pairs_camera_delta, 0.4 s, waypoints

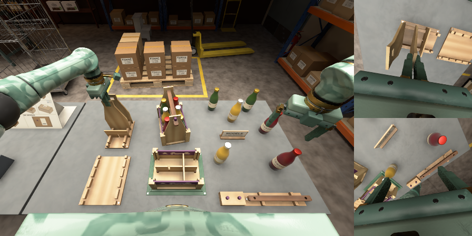R 377 40 457, 0 63 78, 88 37 -30, 110. L -331 -72 647, 0 65 76, 0 76 -65, 5. Base. Head 0 52. Camera 692, 0 -62 -78

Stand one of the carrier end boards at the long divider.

R: position x=+0 y=+0 z=+0 | L: position x=+16 y=-42 z=-80 rotation rx=+0.2 ry=-1.9 rz=-2.2 grip=-5 | base forward=+0 left=+0 turn_left=+0.0
